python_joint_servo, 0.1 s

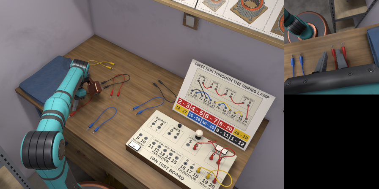R joints -4 -6 115 16 95 33, 487 93 59, -42 25 -87, 52 86 -1, 27. Camera -350 -359 1153, 66 6 -75, 9 -100 -1
arm.servo_j([-0.074, -0.097, 2.007, 0.281, 1.660, 0.581])
arm.gripper.move(0.027)

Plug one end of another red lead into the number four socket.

arm.servo_j([-0.076, -0.093, 2.011, 0.290, 1.653, 0.580])
